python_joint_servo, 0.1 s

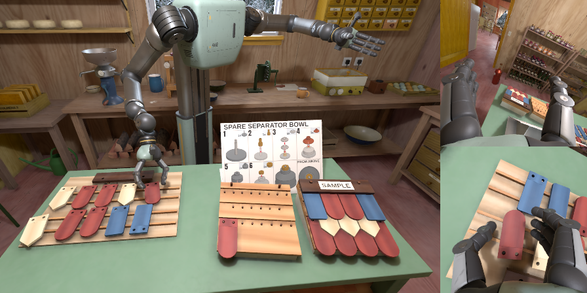R joints -51 12 35 123 -24 -40 120, 268 -513 85, 52 -31 -80, -26 -95 20, 61, tips 0 -41 145, 23 39 146, 0 39 146, -23 39 147. L joints 51 85 -54 123 -2 -4 -167, 626 265 542, 84 -54 -7, -50 -81 30, 126, tips 0 76 145, 23 -74 147, 0 -74 147, -23 -74 147. Torso joints 898. Base. Camera 902 -771 654, -60 59 -54, 70 72 0
right.servo_j([-0.895, 0.218, 0.612, 2.147, -0.424, -0.700, 2.090])
right.gripper.move(0.061)
right.move_thumb(0.000, -0.041, 0.145)
right.move_index(0.023, 0.039, 0.146)
right.move_middle(0.000, 0.039, 0.146)
right.move_ring(-0.023, 0.039, 0.147)
left.servo_j([0.886, 1.488, -0.950, 2.147, -0.040, -0.077, -2.907])
left.gripper.move(0.126)
left.move_thumb(0.000, 0.076, 0.145)
left.move_index(0.023, -0.074, 0.147)
left.move_middle(0.000, -0.074, 0.147)
left.move_ring(-0.023, -0.074, 0.147)
torso.move(0.898)
base.move(0.000, 0.000, 0.000)

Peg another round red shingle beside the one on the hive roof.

right.servo_j([-0.915, 0.199, 0.601, 2.122, -0.389, -0.663, 2.050])
right.gripper.move(0.062)
right.move_index(0.023, 0.038, 0.147)
right.move_middle(0.000, 0.039, 0.147)
left.servo_j([0.888, 1.487, -0.948, 2.147, -0.044, -0.078, -2.905])
torso.move(0.897)
